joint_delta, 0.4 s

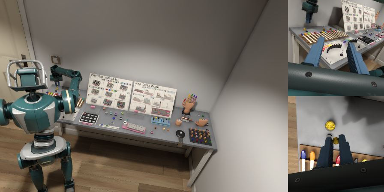R joints 93 22 -107 58 -84 73 -136, 621 -177 72, 11 -2 -99, -14 -99 0, 13. L joints 42 97 -75 119 12 56 51, 329 241 187, 25 -97 1, -97 -25 1, 44. Torso joints 334. Base. Camera -1126 -121 1369, 66 -41 -63, -41 -90 16

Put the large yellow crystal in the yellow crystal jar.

R482467509431505495422487 L500500500500500501500500 B500500500
